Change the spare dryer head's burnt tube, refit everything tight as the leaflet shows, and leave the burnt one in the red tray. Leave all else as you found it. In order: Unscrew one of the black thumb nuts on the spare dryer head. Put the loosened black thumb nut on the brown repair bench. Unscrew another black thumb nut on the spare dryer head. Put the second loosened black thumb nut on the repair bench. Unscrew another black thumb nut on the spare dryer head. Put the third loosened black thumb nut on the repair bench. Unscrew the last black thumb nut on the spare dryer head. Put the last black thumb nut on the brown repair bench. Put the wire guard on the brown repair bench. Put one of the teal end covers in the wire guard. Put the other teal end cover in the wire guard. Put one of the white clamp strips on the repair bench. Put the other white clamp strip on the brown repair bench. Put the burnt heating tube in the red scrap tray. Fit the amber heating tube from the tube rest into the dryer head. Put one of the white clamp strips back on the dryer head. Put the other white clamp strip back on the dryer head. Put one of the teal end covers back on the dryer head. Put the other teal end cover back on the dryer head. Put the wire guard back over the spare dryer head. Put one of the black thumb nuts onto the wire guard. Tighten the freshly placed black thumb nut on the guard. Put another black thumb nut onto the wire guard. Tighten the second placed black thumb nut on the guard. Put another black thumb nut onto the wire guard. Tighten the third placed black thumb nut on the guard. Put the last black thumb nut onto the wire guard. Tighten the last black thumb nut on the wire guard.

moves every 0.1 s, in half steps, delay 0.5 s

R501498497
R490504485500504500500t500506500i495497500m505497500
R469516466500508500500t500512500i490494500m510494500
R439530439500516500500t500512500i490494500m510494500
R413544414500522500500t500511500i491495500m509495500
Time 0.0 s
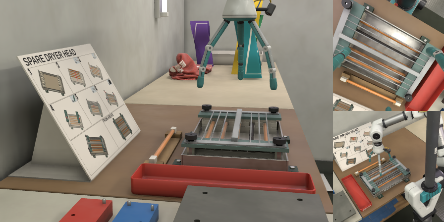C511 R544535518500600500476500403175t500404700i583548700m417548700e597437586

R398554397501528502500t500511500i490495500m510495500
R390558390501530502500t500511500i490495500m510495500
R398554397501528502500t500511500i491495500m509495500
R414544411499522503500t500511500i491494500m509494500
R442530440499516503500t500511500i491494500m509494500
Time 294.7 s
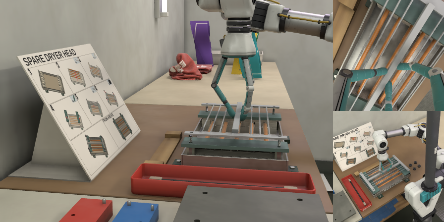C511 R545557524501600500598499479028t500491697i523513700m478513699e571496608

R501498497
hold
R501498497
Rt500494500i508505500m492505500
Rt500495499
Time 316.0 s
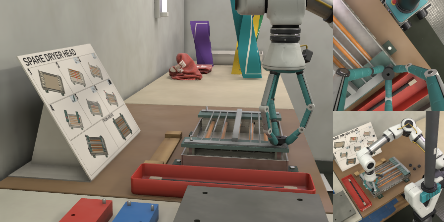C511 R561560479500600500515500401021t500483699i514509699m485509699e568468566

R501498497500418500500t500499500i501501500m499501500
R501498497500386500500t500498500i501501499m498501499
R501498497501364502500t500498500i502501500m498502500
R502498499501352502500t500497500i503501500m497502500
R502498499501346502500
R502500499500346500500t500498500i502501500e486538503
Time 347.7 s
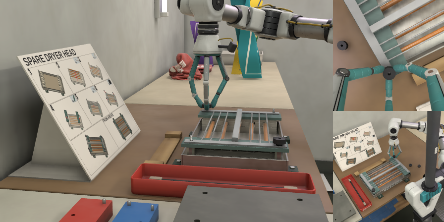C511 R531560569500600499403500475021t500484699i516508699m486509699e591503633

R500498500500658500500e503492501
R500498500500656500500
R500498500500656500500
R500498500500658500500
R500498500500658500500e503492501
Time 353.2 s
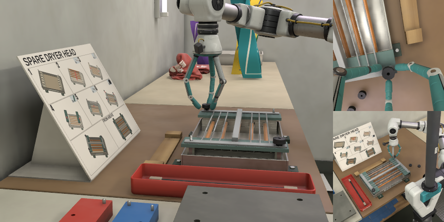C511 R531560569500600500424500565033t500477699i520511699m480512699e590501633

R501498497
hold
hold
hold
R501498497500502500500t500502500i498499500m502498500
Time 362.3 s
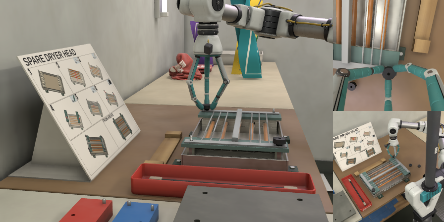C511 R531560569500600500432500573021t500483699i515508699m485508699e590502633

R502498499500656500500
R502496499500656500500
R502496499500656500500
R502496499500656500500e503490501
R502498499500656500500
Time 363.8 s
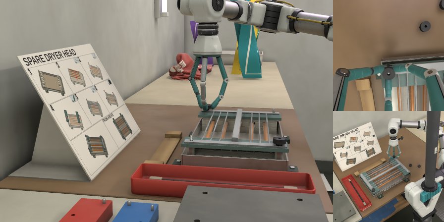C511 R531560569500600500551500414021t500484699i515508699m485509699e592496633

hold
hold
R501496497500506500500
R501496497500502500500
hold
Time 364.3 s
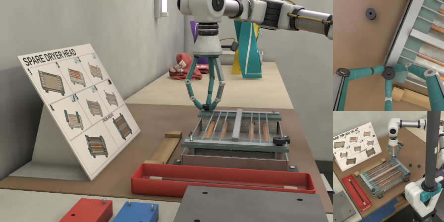C511 R531560569500600500451500413021t500483699i515508699m485509699e592494633

hold
R503496496500494500500t500506498i491495497m508496497
R503496496500482500500t500501500i499500500m500500501
R503498496500452500500t500499500i501500500m499500500
R501498497500420500500t500499500i502501500m499501500
R501498497500386500500t500498499m499502499
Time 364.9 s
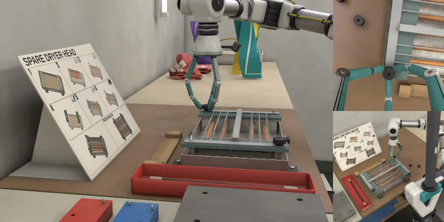C511 R531560569500600500443500418021t500484699i515508699m485509699e592494633

R501498497500364500500t500497500i503501500e502510504
R501498497500352500500t500496500i503501500m498502500
R501498497500346500500t500498500
R501498497500344500500t500498500
R501498497501344502500
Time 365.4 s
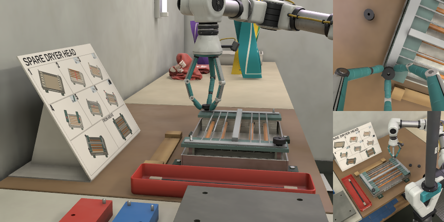C511 R531560569500600500479500402026t500481699i517510700m483510699e592495633

R501498497501344502500e502510504
R503496496501344502500i500501500m499500501
R503498496500344500500
R503498496500344500500m499500500
R502498499500346500500e501508502
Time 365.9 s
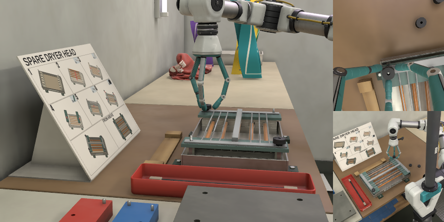C511 R531560569501600500577499436033t500477699i520511700m481511699e591497633

R502496499500346500500
R502496499500344500500
R501498497500344500500
R501498497500344500500
R501498497500344500500e501506502
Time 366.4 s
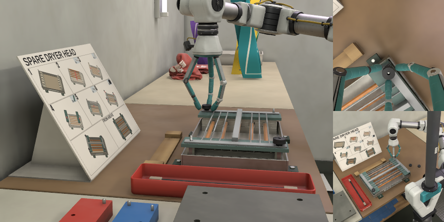C511 R531560569500600500591500541034t500477699i520512700m480511700e591499633

R503496496500344500500
R503498496500344500500
R501498497500344500500
R502498499500346500500
R502498499500346500500
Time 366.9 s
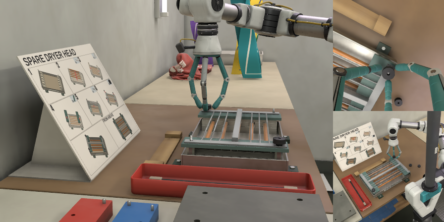C511 R531560569500600500503500600034t500477699i520512700m480511699e591501633

R502498499500344500500e505504504
R501498497500344500500
R501498497500352500500
R501498497500394500500
R501498497500442500500
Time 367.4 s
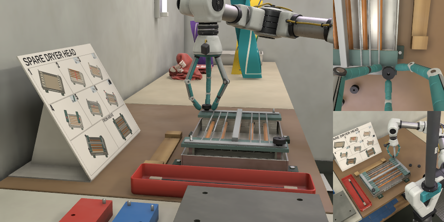C511 R531560569500600500411500546034t500477699i520512700m480511699e590502633

hold
hold
hold
hold
R503498496500502500500t500504501i495497500m504498500
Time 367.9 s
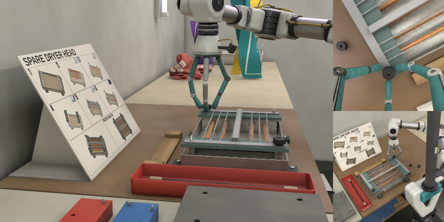C511 R531560569500600500408500460034t500477699i520512700m480511699e590503633

R503498496500506500500
R501498497500512500500t500504500m504498500
R501496497500524500500t500506500i495497500m504498500
R502496499500548500500t500506500i499499500m505497500
R502498499500576500500t500503499i496498498m504497499
R501498497500608500500t500507497i488494496m510493496
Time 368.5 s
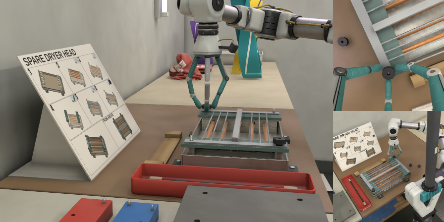C511 R531560569500600500409500459027t500480700i517510700m482510699e590503633

R501498497500632500500t500511495i482491493m514490493e504494503
R501498497500646500500t500509496i486493495m511492495
R503496496500652500500t500509497i487494495
R503496496500654500500t500510497i486494495m511491496
R503496496500656500500t500512497i484493495m513490495
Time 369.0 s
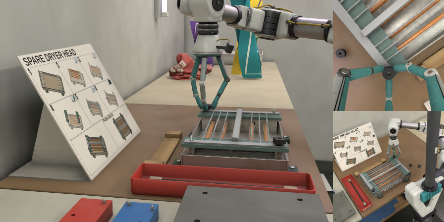C511 R531560569500600500400500497023t500482700i516509700m485510700e590503633

R503496496502656499500t500513496i483491494m515489494e503490501
R503496496502656499500i482491493
R501496497500656500500i482490493m516488494
R501496497500656500500
R502496499500656500500
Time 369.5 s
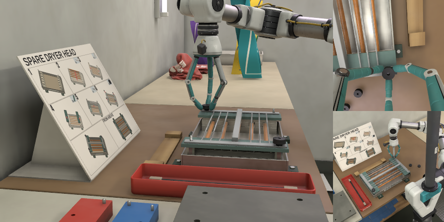C511 R531560569500600500450500586022t500483699i514509699m485509699e591502633

R501496497500656500500e504492503
R503496496500656500500
R503496496501656502500
R501496497500656500500
R501496497500656500500
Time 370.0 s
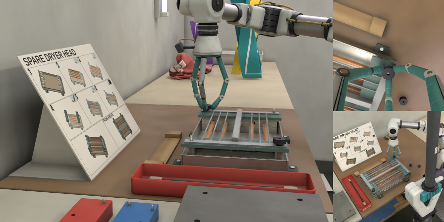C511 R531560569500600500556500583021t500483699i514509699m485509699e591500633

R501496497500656500500e502490499
R501496497502656499500
R501496497502656499500
R501496497500656500500
R501496497500656500500e506490504
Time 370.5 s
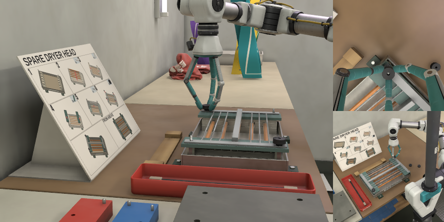C511 R531560569500600500599500486021t500483699i514509699m485509699e591498633

R502496499500656500500i483490493m515487493
R501496497500656500500
R501498497500648500500
R502496499500606500500
R502496499500558500500
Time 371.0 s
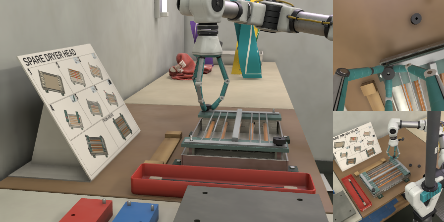C511 R531560569500600500530500405021t500483699i514509699m485509699e592496633

hold
hold
hold
hold
R503496496500494500500t500506498i491495497m508494497
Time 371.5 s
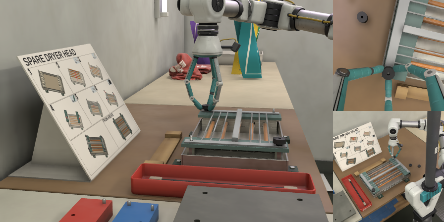C511 R531560569500600500445500416021t500483699i515508699m485509699e592495633

R503496496500482500500t500499500i500500501m500500501
R501496497502452499500i501500500m499500500
R502496499502420499500t500499500i502501500m499501500e500500500
R501498497500386500500t500498500i502500499m499501499
R502498499500364500500t500497500i502500500m498502500
R501498497500352500500t500496500i503501500m497502500
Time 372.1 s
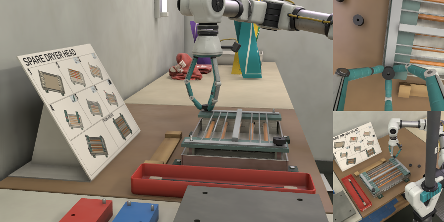C511 R531560569500600499444499417022t500482699i515509699m485509699e592495633

R503498496500346500500t500498500
R503498496500344500500t500499500m498501500
R503498496501344502500e502508504
R501498497501344502500
R501496497500344500500
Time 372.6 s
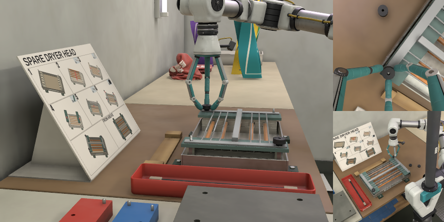C511 R531560569500600500521500402030t500478699i518510700m482511700e592496633

R501496497500344500500
R501498497500344500500
R502498499500346500500
R501498497500346500500e501508502
R501498497500344500500
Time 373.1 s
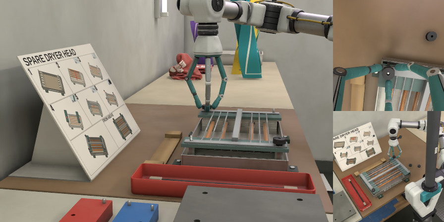C511 R531560569500600500594500465033t500477699i520511700m480512700e591498633

R503498496500344500500
R504498498500344500500
R504498498500344500500e501508502
R502496499500344500500
R501496497500344500500
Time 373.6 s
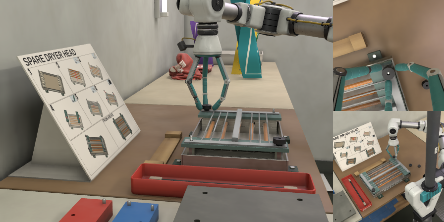C511 R531560569500600500573500569033t500477699i520511700m480512700e591500633

R501498497500344500500
R501498497500344500500e501508502
R501498497500346500500
R501498497500346500500
R501498497500344500500
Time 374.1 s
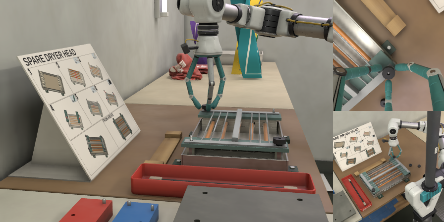C511 R531560569500600500469500595033t500477699i520511700m480512700e591501633

R501498497500352500500e500504500
R501496497500394500500
R503496496500442500500
hold
hold
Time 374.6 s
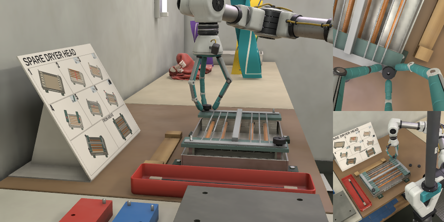C511 R531560569500600500401500514033t500477699i520511700m480512700e590503633

hold
hold
R502498499500502500500t500504501i495497500m505497500
R501498497500506500500
R501498497500512500500t500505500i495497500
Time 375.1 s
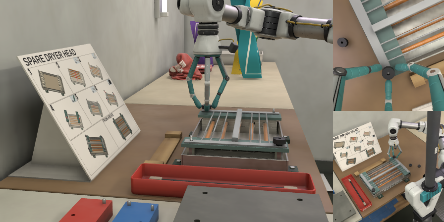C511 R531560569500600500409500458033t500477699i520511700m480512700e590503633

R501498497500524500500t500506500i499500500m505497500
R502498499500548500500t500506499i499500499m501500499
R502498499500576500500t500504499i493497498m505497498
R501498497500608500500t500508497i485492495m511492496
R501498497502632499500t500509496i483491494m512490495
R501498497502646499500i485492495e504492503
